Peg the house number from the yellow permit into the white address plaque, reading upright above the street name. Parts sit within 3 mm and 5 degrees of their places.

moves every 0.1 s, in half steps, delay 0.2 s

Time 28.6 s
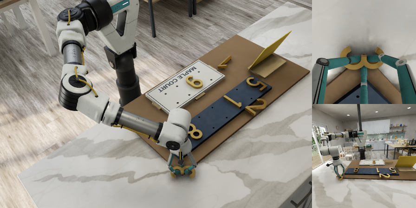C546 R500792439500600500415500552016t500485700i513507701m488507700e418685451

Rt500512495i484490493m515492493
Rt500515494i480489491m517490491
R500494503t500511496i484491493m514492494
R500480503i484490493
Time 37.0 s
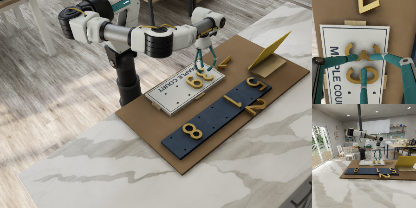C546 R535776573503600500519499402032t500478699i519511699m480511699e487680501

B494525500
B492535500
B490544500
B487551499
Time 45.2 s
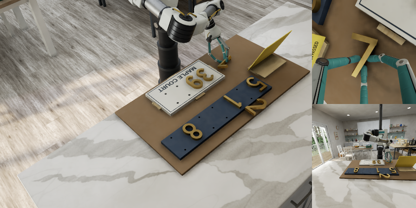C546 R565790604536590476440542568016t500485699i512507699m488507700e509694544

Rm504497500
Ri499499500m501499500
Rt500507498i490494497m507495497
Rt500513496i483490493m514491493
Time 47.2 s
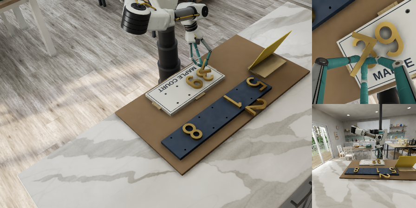C546 R529775576520597487405523523005t500484699i504503698m495503698e455667527

R396496400502444521500e305542536
R393496400504444520500t500517494i490487494m512486493e321550548
R392496399504444520500
R399504406505446518500
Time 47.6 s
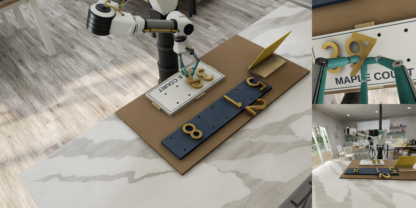C546 R510775558511599493401510492005t500484699i504503698m495503698e423671532

R412518418505452515500e414534544
R435530441505464513500e443532530
R461538465502478507500i491487494m511485493e472524516
R482530487
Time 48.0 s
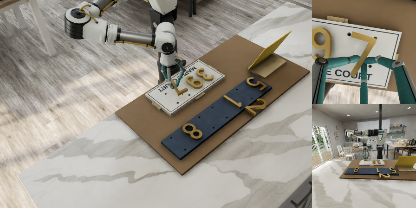C546 R492777542502600499407502462006t500483699i505503698m495503698e406676539

R497518497499496501500
hold
Rt500519494i492487495m510486494
R500496503
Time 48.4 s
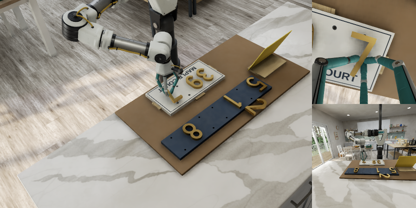C546 R488782539500600500410500456006t500483699i505502698m495502698e406678540

hold
R500496503499500499500
R499500504497500494500
R497502503495498490500
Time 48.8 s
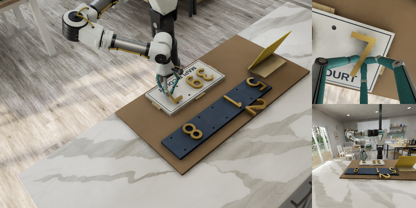C546 R488782539500600500410500456006t500483699i505502698m495502698e406678540

R493504505492498488500t500519493i493487495m509485494
R493504502492498488500
R496506504495500490500
R500508503
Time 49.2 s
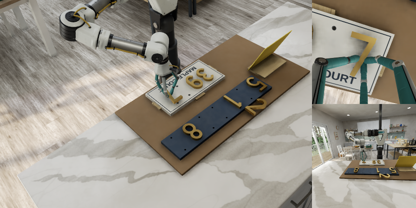C546 R488783538507600496411504455006t500483699i505502698m495502698e401679543

R500512503
R500514503
R500514503
R500510503
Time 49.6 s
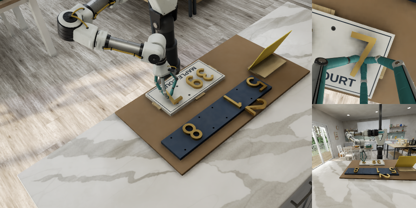C546 R488785538508600495411505455006t500483699i505502698m495502698e400680544

R500506503
hold
hold
hold
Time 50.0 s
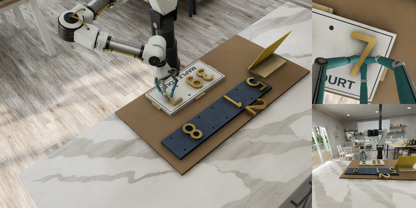C546 R488787538508600495411505455006t500483699i505502698m495502698e400680543

Rt500515495i495491497m507490496
Rt500505499i498497499m502496499
Rt500499500i501500500m499500500
Rt500499500i501500500m499500500
Rt500499500i502501500m498501500
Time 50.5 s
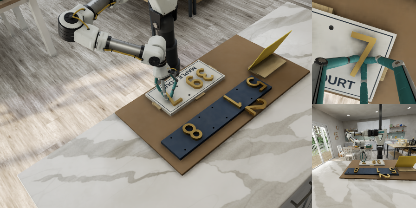C546 R488787538508600495411505455009t500481699i506503698m494503699e400680543

Rt500499500i502501500m498501500
Rt500495500i507504500m493504500
Rt500492500i512507501m488507501
Rt500495500
Rt500499500
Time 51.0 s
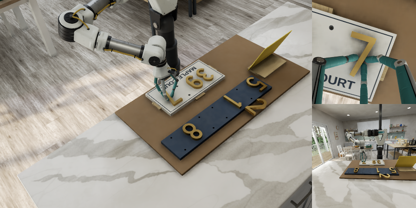C546 R488787538508600495411506455023t500475700i513507699m487507699e400680543

Rt500503500
Rt500504500m498502500
Rm498502500
Rm498502500
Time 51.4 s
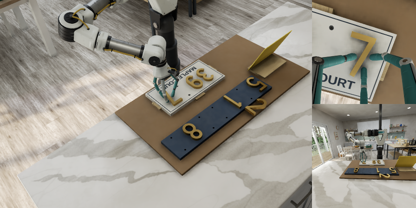C546 R488787538508600495411506455031t500477700i519511699m481511699e400680543

Rm498501500
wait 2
R499482504
R502464504500498500500m499500501
R520442502499492501500m500499500
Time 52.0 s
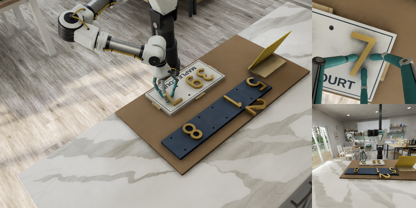C546 R488786538508600495411505455032t500477700i519511699m480512699e400680543

R546434493499484501500m501499500
R587450484499472504500
R618476474499462504500e621468435
R639494472497456506500
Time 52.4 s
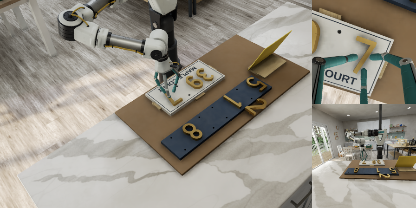C546 R494777537508600496415504448032t500477700i519511699m480511699e405678540

R646500470499454504500
R644502472499454504500
R643500470497454503500
R643500470497454503500e643500479
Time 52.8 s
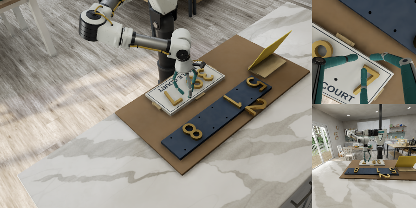C546 R518777532505600497432501427032t500477700i519511699m480511699e432673529

R643500470499454501500e642504489
R644500469499454501500
R644500469499454501500
R643500470499454501500
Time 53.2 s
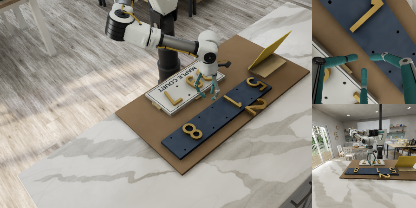C546 R543777526503600498454500411032t500477700i519511699m480511699e458674526

R642502472500454503500
R644500472500454503500
R642502472500454503500
R632500474499458501500
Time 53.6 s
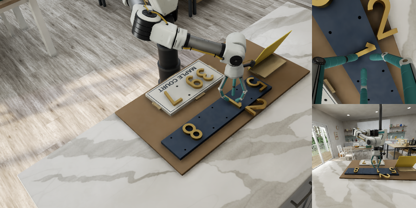C546 R568778520501600500480500402032t500477700i519511699m480511699e483679530

R614500476500464500500
R585498480499472499500
R559498489499480499500
R532496494
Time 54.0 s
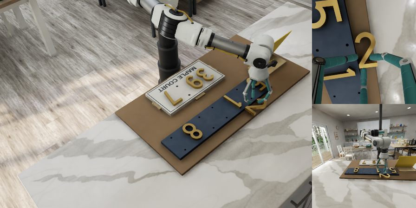C546 R590779515500600501505501400032t500477700i519511699m480511699e505685540

R513498498
hold
hold
hold
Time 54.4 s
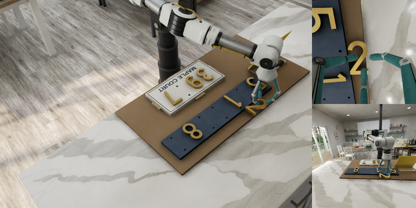C546 R593779514500600500508500400032t500477700i519511699m480511699e510687543

hold
R496508502499500501500
R494522500
R493538499
R494546500
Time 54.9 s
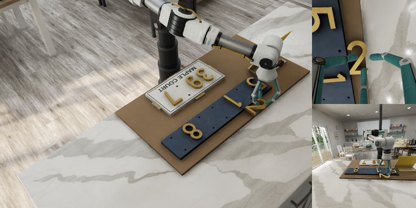C546 R593779514500600500508500400032t500477700i519511699m480511699e510688543

R496542502
R497532503497502500500
R499516504
hold
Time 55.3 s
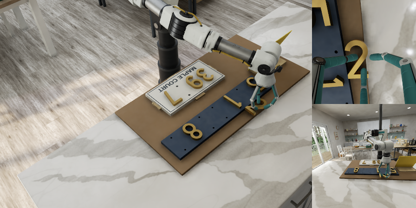C546 R592787513500600500508500400032t500477700i519511699m480511699e511692544

R499500504500500500500
hold
hold
hold
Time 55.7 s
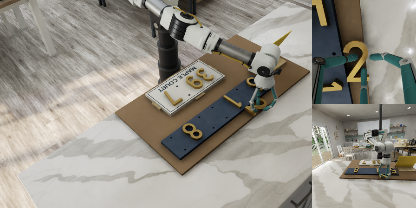C546 R592789513499600499507499400032t500477700i519511699m480511699e511693544

hold
hold
R499494504
hold
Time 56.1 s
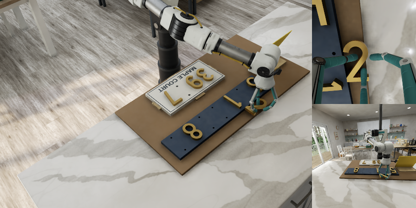C546 R592789513499600499507499400032t500477700i519511699m480511699e511693544

hold
hold
hold
Rt500505500i496498500m504498500
hold
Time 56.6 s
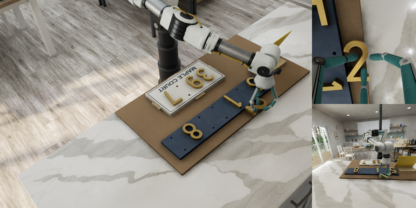C546 R592788513499600499507499400032t500477700i519511699m480511699e510692544

Rt500505500i496498500m504498500
Rt500505500i496498500m504498500
Rt500505500i496498500m504498500
Rt500505500i496497500m504498500
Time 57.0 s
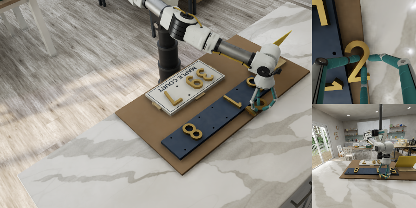C546 R592788513500600499507499400021t500484700i514509699m485508699e510692544

Rt500499500i496497500m504498500
Ri495496500m500499500
Rt500503499i498498499m501499499
Rt500512497i494495497m508495497
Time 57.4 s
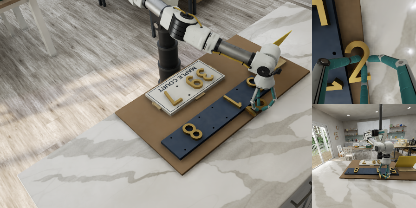C546 R592788513500600499507499400016t500484700i511507700m489507700e510692544

Rt500517495i485490493m516491494
Rt500519493i480486490m520487491
R499488504i483486491m515487492
R499470504i488487493m512487493
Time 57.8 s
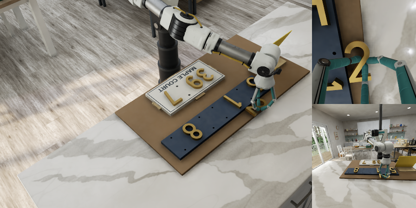C546 R592788513500600499507499400007t500487699i505507698m495507698e510692544

R493446507500504500500
R481422512500510500500i489486494m511487494
R452424524500524500500e436440458
R410448537500544500500
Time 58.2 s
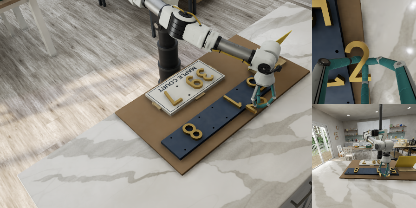C546 R591781514500600499505499400006t500487699i504506698m495506698e508688542

R376474550500560500500i490486494m510486494
R358490558501568499500
R354494562503572500500e363460457
R353496564503574500500e367466468
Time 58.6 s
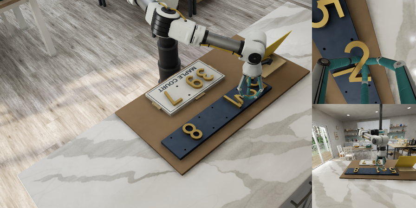C546 R569775522500600498470498405006t500486699i504506698m495505698e487678531

R356496564501574501500i491485494m509486494
R356496564501572501500
R357496565501572501500
R357496562501572501500t500519493i492486495
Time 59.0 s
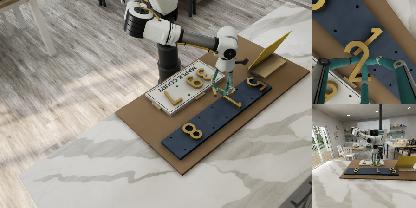C546 R547775531501600499436499423006t500486700i504505698m495505697e463672527

R357496562501574501500e366494508
R356496561501574501500i493486495m508486495e361498517
R364504558501570501500e374506523
R379518553501562501500e382516526
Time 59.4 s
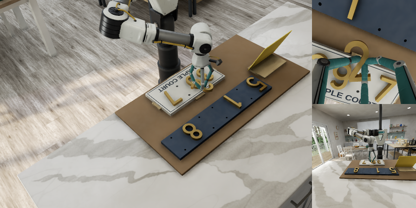C546 R522775541501600499410500457006t500486700i505505698m494505698e440670528

R411530541501546501500e416520521
R446538527501528501500t500520492i494485495m507485494
R477532514
R495520506
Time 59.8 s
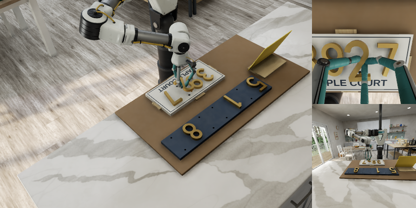C546 R505779548501600499401501486006t500486700i505505698m494505698e425673531

R500506503501502501500i495486495m506485495
hold
hold
hold
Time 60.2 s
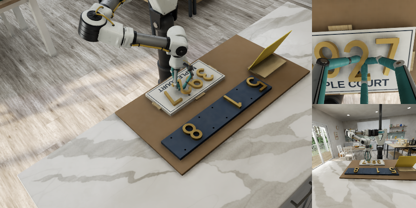C546 R504782549500600500401500489006t500485699i505504697m494504697e425674531

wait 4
R502500504500502497500t500521492i496486496m505485495
R502502507501504496500
R500504508500504494500
R500504508500504494500
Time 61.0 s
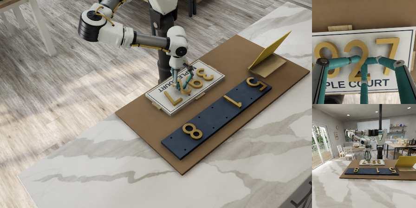C546 R504782549501600500401501490006t500485699i505504697m494504697e424674531

R500506506501504496500
R500508506
R500512503
R500512503
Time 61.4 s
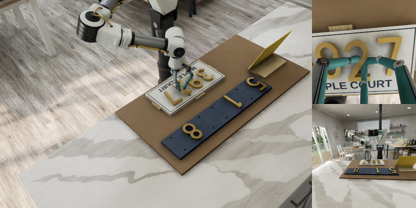C546 R504784549504600501400504492006t500485699i505504697m494504697e423676532

R500512503
R500510503
R500508503
hold
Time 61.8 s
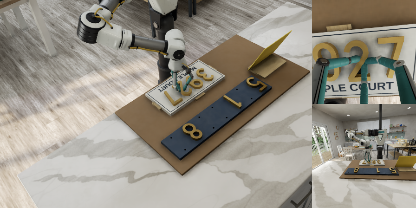C546 R504786549504600501400504492006t500485699i505504697m494504697e423676531

hold
Rt500522492m505486496
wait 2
Rt500511496i498493498m502493498
Rt500499500i500499500m501500500
Ri501500500m499500500
Rt500499500i502501500m498501500
Rt500499500i502501500
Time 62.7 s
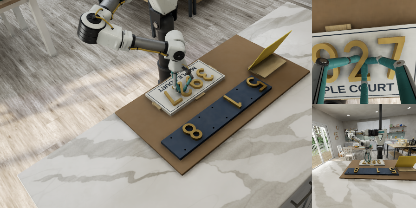C546 R504787549504600501400504492011t500482700i507506698m493506698e423677531

Rt500498500i503501500m497501500
Rt500493500i512505501m489505501
Rt500494499
Rt500498500m492504501
Ri503501501
hold
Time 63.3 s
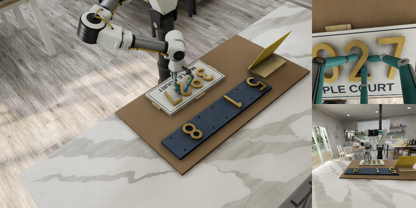C546 R504787549504600501400504492031t500476699i518511699m482511699e423677531

Rm499500501
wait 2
R502484504
R502468504
R500442503
R499422504
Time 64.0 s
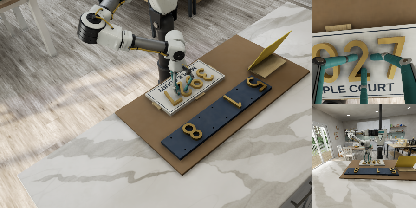C546 R504785549504600501400504492032t500477700i519511699m481511700e423676532

R500400503e467470516
R502388504e464466516
R502390504e470468516
R502404504
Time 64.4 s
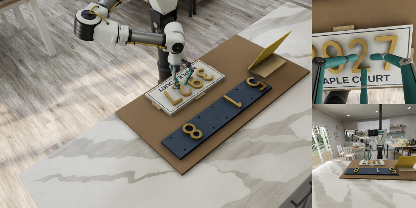C546 R504770549504600501400504492032t500478700i519511699m481511700e418671534

R500428503
R500448503
hold
R500486503
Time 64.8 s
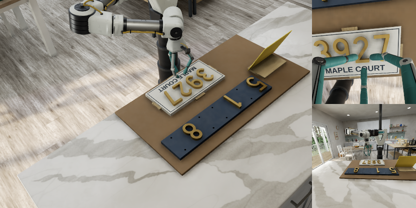C546 R504757549504600501400504492032t500478700i519511699m481511700e416668535

hold
hold
hold
hold
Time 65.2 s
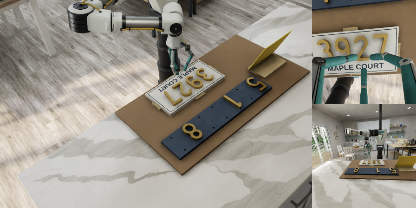C546 R504755549504600501400504492032t500478700i519511699m481511700e415667535

hold
hold
hold
hold
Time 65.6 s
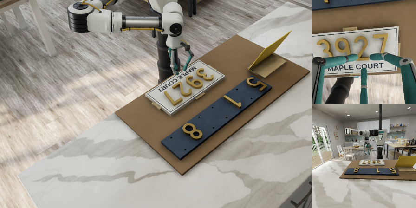C546 R504755549504600501400504492032t500478700i519511699m481511700e415667535

hold
hold
hold
hold
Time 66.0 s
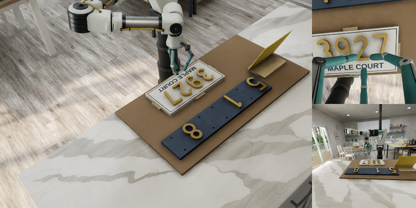C546 R504755549504600501400504492032t500478700i519511699m481511700e415667535

done
